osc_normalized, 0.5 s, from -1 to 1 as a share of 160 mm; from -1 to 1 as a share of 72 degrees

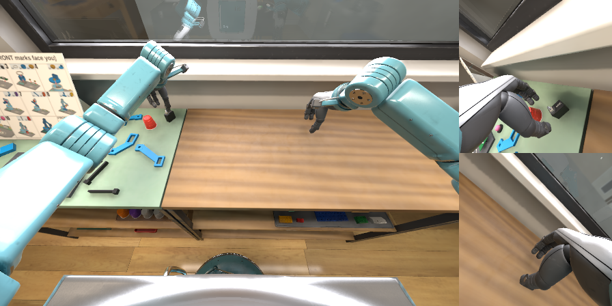R 565 -271 921, 0 0 -100, 99 -10 0, 49, tips 16 14 124, 21 79 126, 4 79 126. L 692 275 892, -2 0 -100, -55 -83 1, 51, tips 15 -14 124, 21 -80 125, 4 -80 125. Base. Camera 175 0 1274, 59 0 -80, 1 -100 0

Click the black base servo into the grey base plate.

[0.001, -0.225, 0.046, 0.000, 0.000, 0.000, -0.03, 0.000, 0.000, 0.000, 0.000, 0.000, 0.000, 0.000, 0.000, 0.000, 0.101, -0.006, -0.124, 0.002, -0.003, 0.014, -0.08, 0.000, 0.000, 0.000, 0.000, 0.000, 0.000, 0.000, 0.000, 0.000, 0.000, 0.000, 0.000]
